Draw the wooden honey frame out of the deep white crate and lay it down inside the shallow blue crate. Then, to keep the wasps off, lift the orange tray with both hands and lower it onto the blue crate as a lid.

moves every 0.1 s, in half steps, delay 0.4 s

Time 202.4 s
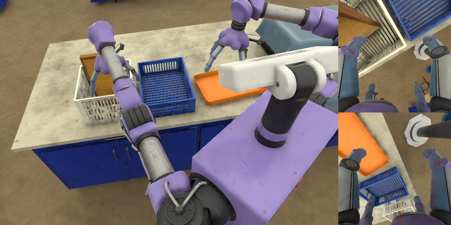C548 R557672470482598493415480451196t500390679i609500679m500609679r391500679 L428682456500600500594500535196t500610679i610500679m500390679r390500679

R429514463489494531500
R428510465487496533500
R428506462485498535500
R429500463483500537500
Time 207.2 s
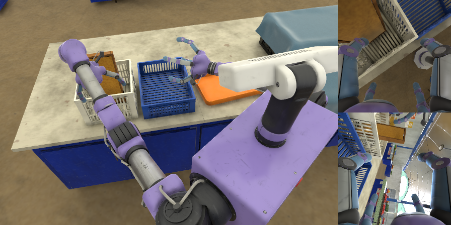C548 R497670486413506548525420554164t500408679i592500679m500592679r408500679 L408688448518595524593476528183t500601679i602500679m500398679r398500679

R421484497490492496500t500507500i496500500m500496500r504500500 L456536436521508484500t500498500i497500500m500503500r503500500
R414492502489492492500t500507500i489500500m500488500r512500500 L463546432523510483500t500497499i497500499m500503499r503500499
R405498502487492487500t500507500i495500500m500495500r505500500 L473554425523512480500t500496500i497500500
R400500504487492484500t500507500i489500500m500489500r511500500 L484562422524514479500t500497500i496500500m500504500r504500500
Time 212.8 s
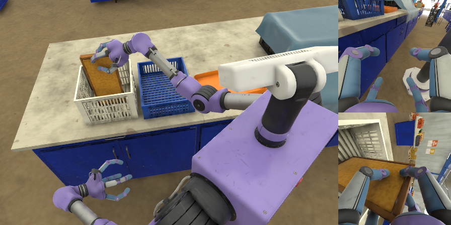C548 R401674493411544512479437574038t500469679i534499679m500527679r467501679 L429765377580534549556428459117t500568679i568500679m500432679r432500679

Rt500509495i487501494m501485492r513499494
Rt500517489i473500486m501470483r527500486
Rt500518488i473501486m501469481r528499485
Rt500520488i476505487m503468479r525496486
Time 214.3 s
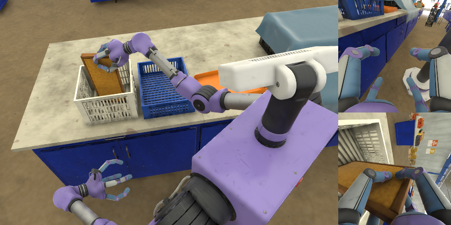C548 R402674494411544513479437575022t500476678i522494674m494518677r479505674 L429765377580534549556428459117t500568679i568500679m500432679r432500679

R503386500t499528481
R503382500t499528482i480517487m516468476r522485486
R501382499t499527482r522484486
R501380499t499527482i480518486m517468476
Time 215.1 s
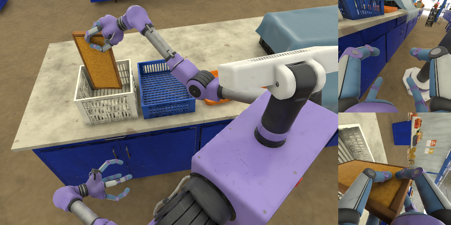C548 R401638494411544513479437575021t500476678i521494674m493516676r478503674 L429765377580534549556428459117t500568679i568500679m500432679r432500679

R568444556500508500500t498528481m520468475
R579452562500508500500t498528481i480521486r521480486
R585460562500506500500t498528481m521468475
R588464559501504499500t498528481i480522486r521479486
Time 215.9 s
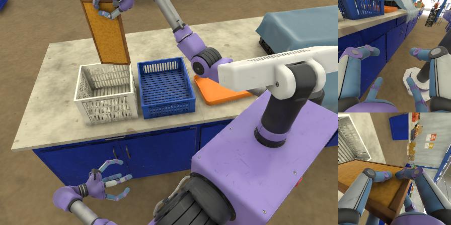C548 R423610511412545518484437576021t500476678i521495674m493516676r478502674 L429765377580534549556428459117t500568679i568500679m500432679r432500679

R596514537500480500500t497529480m524468475
R592528532501474501500t497529480
R586542532501472501500t497529480m524467474
R582550534500472500500t497529480
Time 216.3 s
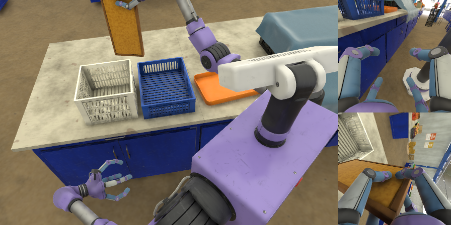C548 R442607522412544516482437575021t500476678i521495674m494517676r478502674 L429765377580534549556428459117t500568679i568500679m500432679r432500679

R575558535499474499500t497529480
R564566538497476497500t497529480
R552578538497480497500t497530479
R540586531499482499500t497530479
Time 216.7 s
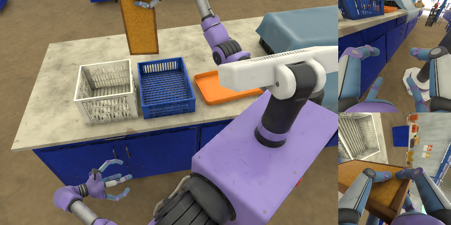C548 R461614528410544501469436570021t500476678i521495674m494517676r478502674 L429765377580534549556428459117t500568679i568500679m500432679r432500679

R533594524500484500500t497530479
R524596516500484500500t497530479m524468475
R517594508501488501500t497530479
R511590503500492503500t497530479
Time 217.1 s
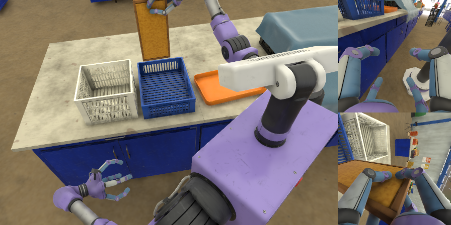C548 R474630535412545485458437565021t500476678i521495674m494517676r478502674 L429765377580534549556428459117t500568679i568500679m500432679r432500679

R507584501500494500500t496530479
R503572500t496530479
R501554499500500500500t496530479
R501536501t496529479
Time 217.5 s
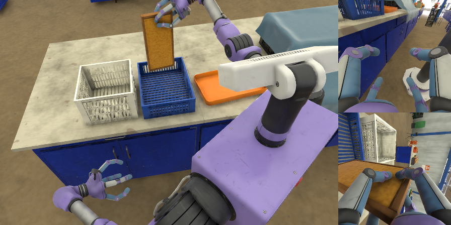C548 R478651538413543476452436560021t500476678i521495674m494517676r478503674 L429765377580534549556428459117t500568679i568500679m500432679r432500679

R501516501t496530479
R501502499t496530479
R501496499t496529480
Rt496529480
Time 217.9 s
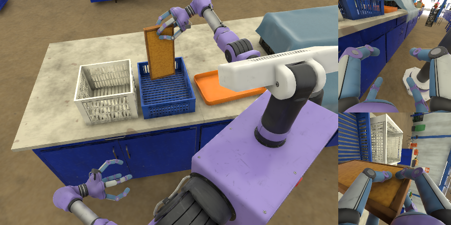C548 R479666538413543474451436559021t500476678i521495674m493517676r478502674 L429765377580534549556428459117t500568679i568500679m500432679r432500679

Rt496530480
R501496499t496530480
R501502499t496529480
R503510500t496529480
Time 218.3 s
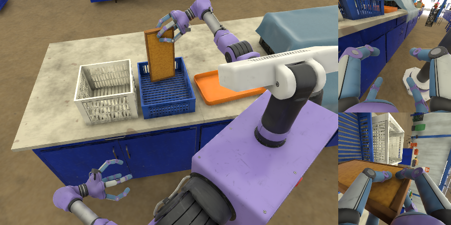C548 R479668538413543475451436560021t500476677i521495674m494517676r478502674 L429765377580534549556428459117t500568679i568500679m500432679r432500679

R501516501499500499500t496529480
R500516500t496530480
R501514499t496530480
R503512500t496529480
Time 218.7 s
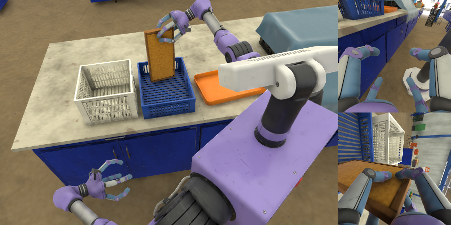C548 R479669538414543475451437560021t500476677i521495674m494517676r478502674 L429765377580534549556428459117t500568679i568500679m500432679r432500679

R503506500t496529480
R501502499t496529480
Rt496529480
R500506500t498517490i487510493m513479487r513492493
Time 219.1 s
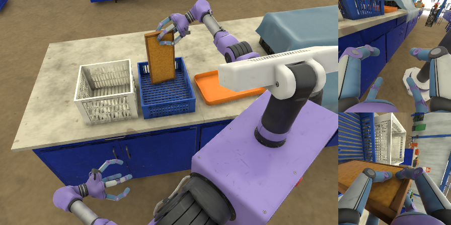C548 R479673538414544474450437560021t500476677i521495674m494517676r478503674 L429765377580534549556428459117t500568679i568500679m500432679r432500679

Rt500502499i499501499m501498499r501499499
Rt500498500i502500500m500502500r498500500
Rt500496500i504500500m501503500r496499500
Rt500490500i511502501m503514500r490497501
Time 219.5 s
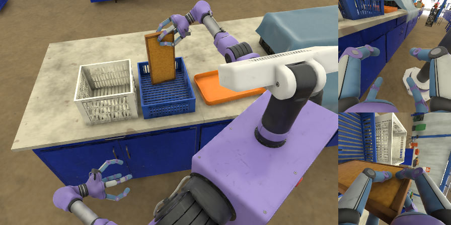C548 R479674538414544474450437560021t500476677i521495674m494517676r478503674 L429765377580534549556428459117t500568679i568500679m500432679r432500679

Rt500478500i529504503m505532500r472496503
Rt500471501i532504504m506538501r464497504
Rt500480501i522503503m504526502r476498503
Rm502511501r491499501
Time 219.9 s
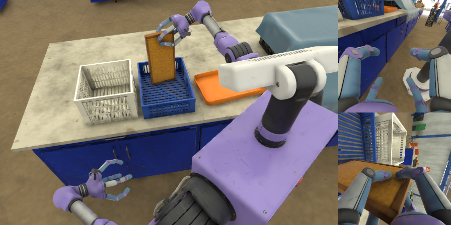C548 R479674538414544474450437560029t500472678i524494674m493520677r475504674 L429765377580534549556428459117t500568679i568500679m500432679r432500679

Ri503501501m501502501
hold
hold
R506490503
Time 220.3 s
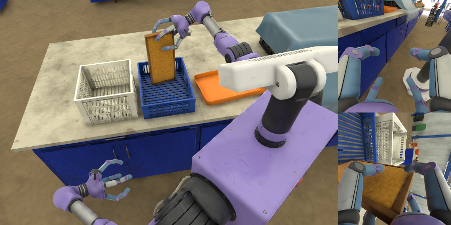C548 R479674538414544474450437560093t500444679i555499678m499556678r442500678 L429765377580534549556428459117t500568679i568500679m500432679r432500679

R516476507
R531454511
R542438514
R545428514504500499500
R542428511508500497500
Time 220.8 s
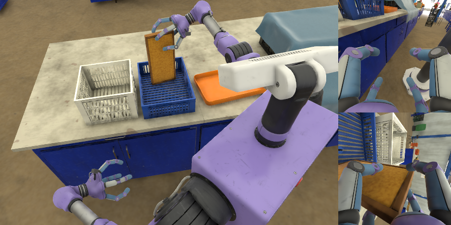C548 R480672539414544474450437560094t500443679i556500679m500557679r443500678 L429765377580534549556428459117t500568679i568500679m500432679r432500679

R528438503516498493500
R514450494523498489500
R503462483530500484500
R500472477532502484500
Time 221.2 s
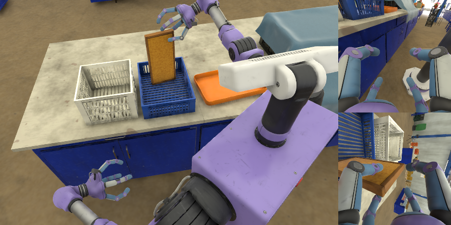C548 R489658542414545476450436558094t500443679i556500679m500557679r443500678 L429765377580534549556428459117t500568679i568500679m500432679r432500679

R499480473532502484500
R499484470532502484500
R500488469531502483500
R503494469531504483500
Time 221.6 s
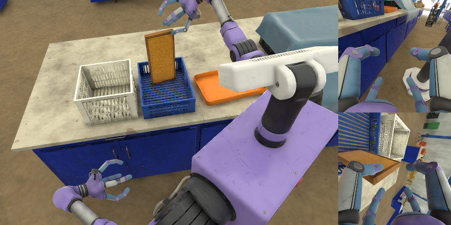C548 R491650539419558487443431545094t500443679i556500679m500557679r443500678 L429765377580534549556428459117t500568679i568500679m500432679r432500679

R504500473531504483500
R506502477531506483500
R506504480532508484500
R507508482532508484500
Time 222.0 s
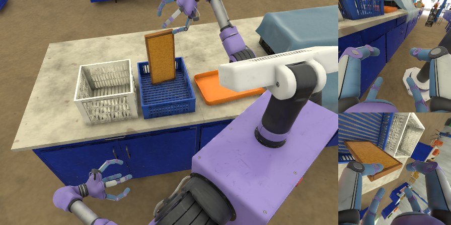C548 R492648534427568505436429530094t500443679i556500679m500557679r443500678 L429765377580534549556428459117t500568679i568500679m500432679r432500679

R510512484531508483500
R510512487530508484500
R507516487531508486500
R507520487532508484500
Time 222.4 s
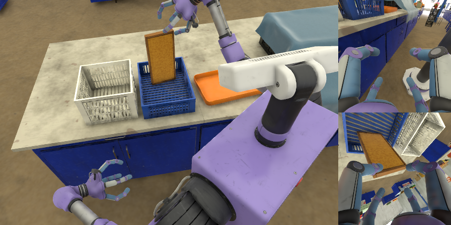C548 R493649530437573526429432516094t500443679i556500679m500557679r443500678 L429765377580534549556428459117t500568679i568500679m500432679r432500679

R506524486532508484500
R503528483532506484500
R500534480532504484500
R497538477534504486500
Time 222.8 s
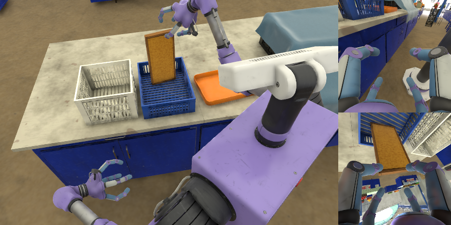C548 R496652528447571546422438506094t500443679i556500679m500557679r443500678 L429765377580534549556428459117t500568679i568500679m500432679r432500679

R496542473534502489500
R493546470534500489500
R493550473535500490500
R493550476535502490500
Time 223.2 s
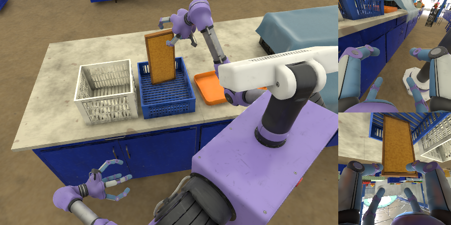C548 R496658524456562564416447494094t500443679i556500679m500557679r443500678 L429765377580534549556428459117t500568679i568500679m500432679r432500679

R496550484537504491500
R497550494537506491500
R499548504537506491500
R496548513535506490500
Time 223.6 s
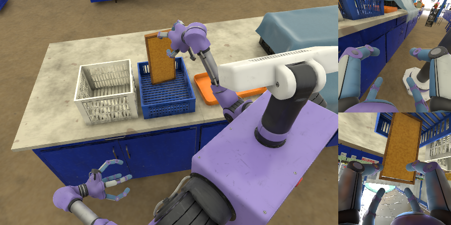C548 R495668519460548578412456482094t500443679i556500679m500557679r443500678 L429765377580534549556428459117t500568679i568500679m500432679r432500679

R490548518535506487500
R483550523534506486500
R473554521534502486500
R466556520532498484500
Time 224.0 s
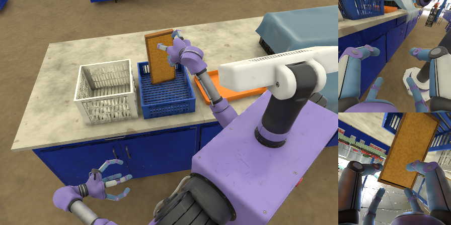C548 R495677520466529590408469476094t500443679i556500679m500557679r443500678 L429765377580534549556428459117t500568679i568500679m500432679r432500679

R462554516528494483500
R462552513524494484500
R470540507517494489500
R480526503511494491500
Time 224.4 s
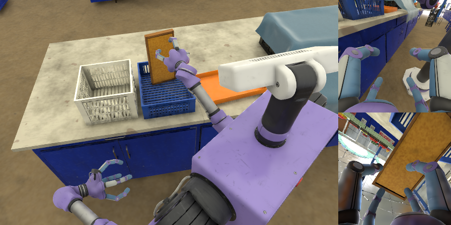C548 R490687525470510595405486472094t500443679i556500679m500557679r443500678 L429765377580534549556428459117t500568679i568500679m500432679r432500679

R490512501
hold
hold
hold
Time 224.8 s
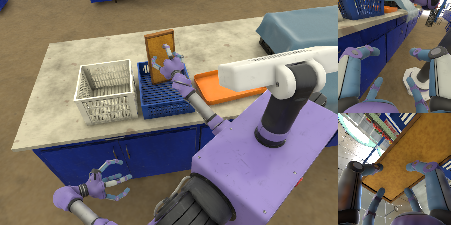C548 R484694526467501594406500467094t500443679i556500679m500557679r443500678 L429765377580534549556428459117t500568679i568500679m500432679r432500679

Ri501500500m500501500r499500501
Rt500492502i513500502m500508502r486500503
Rt500478504i537500502m500525504r464500504
Rt500461502i561500495m500537502r434500491
Rt500458498i569500481m500542498r435500483
Rt500474497i544500483m500530496r456500481
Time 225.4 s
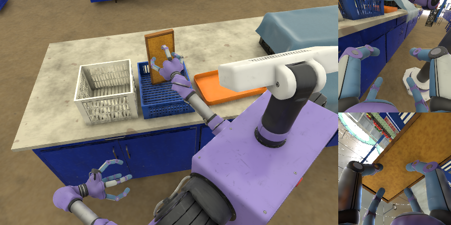C548 R483695526466500594406500466095t500443679i557500679m500557679r442500679 L429765377580534549556428459117t500568679i568500679m500432679r432500679

Rt500486497r483500489
Rt500493498i511500491r492500494
Ri510500491r492500493
Rt500500499
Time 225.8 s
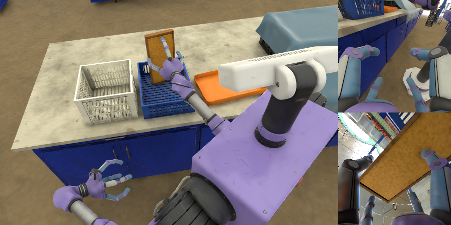C548 R483695526466500594406500466182t500398681i628500671m500600681r371500671 L429765377580534549556428459117t500568679i568500679m500432679r432500679

R499504504t500502500r494500495
R497512508r495500496
R494522517
R492530523r495500496
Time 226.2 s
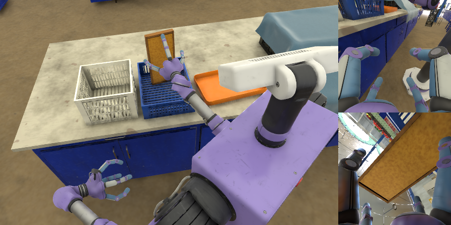C548 R483695526466500594406500466196t500388678i643500660m500609679r363500665 L429765377580534549556428459117t500568679i568500679m500432679r432500679

R490530527r495500495
R492524525r496500496
R493514524r496500496
R493506521r497500497
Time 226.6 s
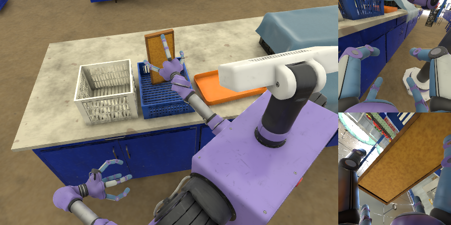C548 R482698529466500594406500466196t500391679i646500657m500609679r358500662 L429765377580534549556428459117t500568679i568500679m500432679r432500679

R494502514
R496500510
Rr497500497
Rr499500499
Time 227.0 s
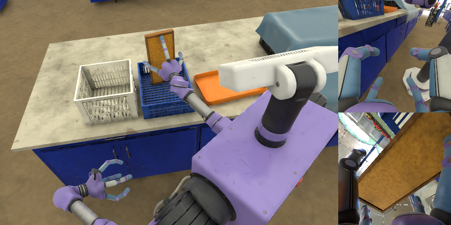C548 R481702534466500594406500466196t500391679i646500657m500609679r358500661 L429765377580534549556428459117t500568679i568500679m500432679r432500679

Rr500501500
Rt500513500m500488500r494500495
R500500500
Rt500511500m500489500
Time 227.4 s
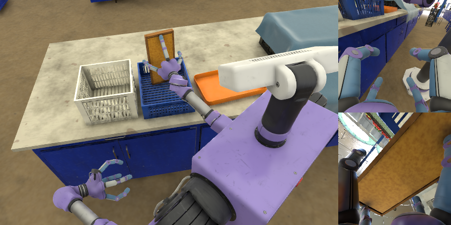C548 R480703536466500594406500466196t500391679i646500657m500609679r360500663 L429765377580534549556428459117t500568679i568500679m500432679r432500679

Rt500506500m500490499
Rt500505500m500489500
Rt500505500m500489500
Rt500506500m500502500
Rt500507500
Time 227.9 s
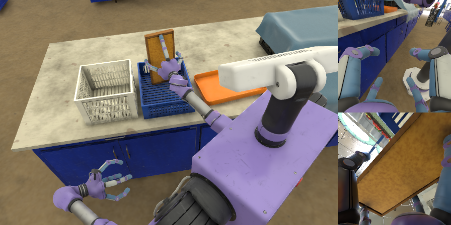C548 R480703536466500594406500466172t500405679i646500657m500596679r355500659 L429765377580534549556428459117t500568679i568500679m500432679r432500679

Rt500501501i500500501m500489501
Rt500511501i498500502m500468500r503500503
Rt500524500i493500506m500451496r507500506
Rt500530499i493500506m500451495r510500508
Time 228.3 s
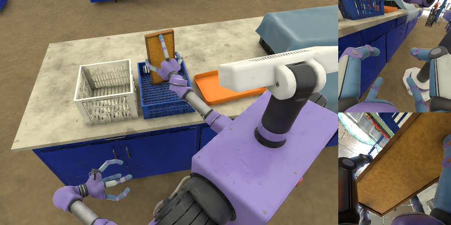C548 R480703536466500594406500466162t500411679i646500657m500592679r355500658 L429765377580534549556428459117t500568679i568500679m500432679r432500679

Rt500533498i492500506m500450494
Ri492500506r508500506
Rr508500506
Ri492500506
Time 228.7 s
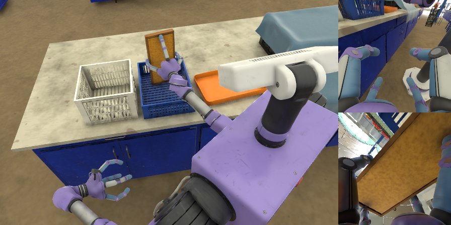C548 R480703536466500594406500466158t500411679i642500661m500588679r357500661 L429765377580534549556428459117t500568679i568500679m500432679r432500679

hold
R501496501
R501492501496500499500
R500484500490502496500
R500478494483504494500
R497478489476504493500r508500506
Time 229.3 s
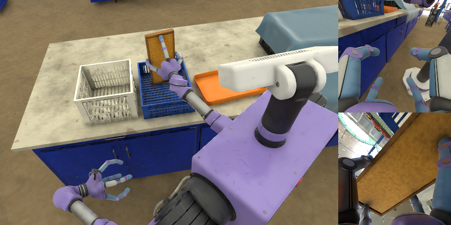C548 R480703536466500594406500466157t500411679i639500663m500588679r362500664 L429765377580534549556428459117t500568679i568500679m500432679r432500679

R499484484470506490500
R499490482467508490500m496450493r508499506
R497492477465508490500
R499492479466508489500
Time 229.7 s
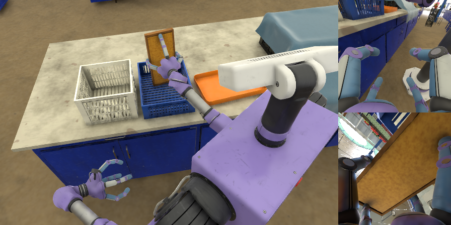C548 R480702535468513594405499468157t500411679i640499663m502588679r363501665 L429765377580534549556428459117t500568679i568500679m500432679r432500679

R499496479466508489500
R499504479465510490500
R500512480465508490500m495450493
R501522479463506492500
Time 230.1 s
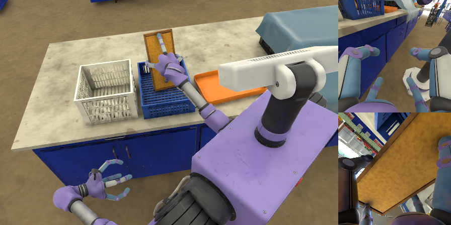C548 R480702531475538589404499473157t500411679i640498662m502588679r364501666 L429765377580534549556428459117t500568679i568500679m500432679r432500679

R503526477465506493500
R503526477465506493500
R501528479463506492500
R503530483463506492500
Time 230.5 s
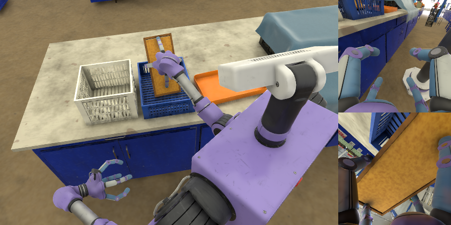C548 R480706527482559579402500478157t500411679i640499662m502588679r364501666 L429765377580534549556428459117t500568679i568500679m500432679r432500679

R503534483462506493500m494450493
R501538487462504493500
R501542493462502493500
R500548497462502493500
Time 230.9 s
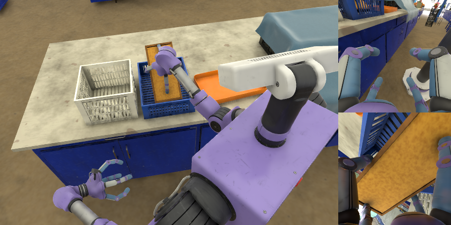C548 R481716521489580559402499483157t500411679i640499663m501588679r363501666 L429765377580534549556428459117t500568679i568500679m500432679r432500679

R500550500462500493500
R501550501463500494500
R501548501466500494500
R500546503470500496500
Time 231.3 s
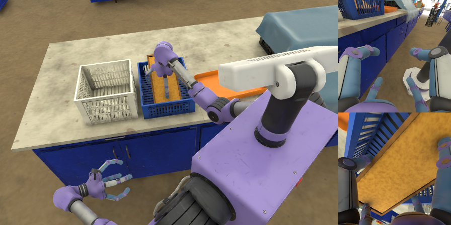C548 R481727518494593535401500485157t500411679i639500663m500588679r363500665 L429765377580534549556428459117t500568679i568500679m500432679r432500679

R499542504475500497500i492500506m498450493
R500532506480500497500
R500520503487500499500
R500508500493500499500
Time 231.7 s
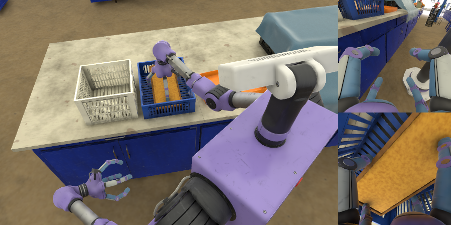C548 R481739518499599511401500485157t500411679i639500664m499587679r363500665 L429765377580534549556428459117t500568679i568500679m500432679r432500679

R500500500
R500506500t500517501i497500502m499474500r503500502
Rt500501500i501500500m501500500r501500500
Rt500498500m500502500r501500500
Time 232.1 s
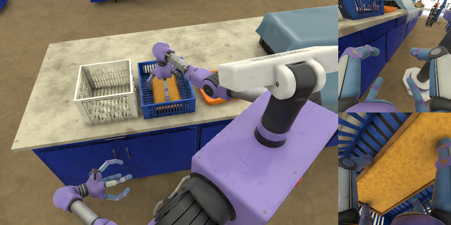C548 R481745518500600500401500485157t500411679i638500664m499587679r363500665 L429765377580534549556428459117t500568679i568500679m500432679r432500679

R501506499t500496500m500504500r498500499
Rt500491500i501500499m500510500r496500497
Rt500484499i504500496m500518500r495501496
Rt500488500i506500495m500513500r494501495
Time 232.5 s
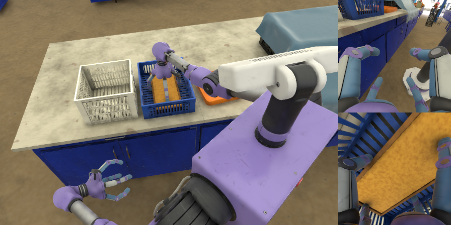C548 R481745519500600500401500485161t500409679i639500663m500589679r363499664 L429765377580534549556428459117t500568679i568500679m500432679r432500679

Rt500494500i506500495r493501494
Rm501500500r493501493
Rt500502500r495500495
R500490500r497500497
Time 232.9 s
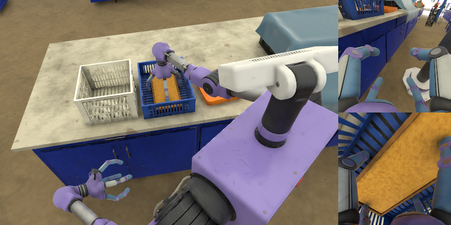C548 R481745518500600500401500485193t500393679i643500660m499606679r359500662 L429765377580534549556428459117t500568679i568500679m500432679r432500679

R500472500r500500501
R500444500r502500502
R501418499
R500398500
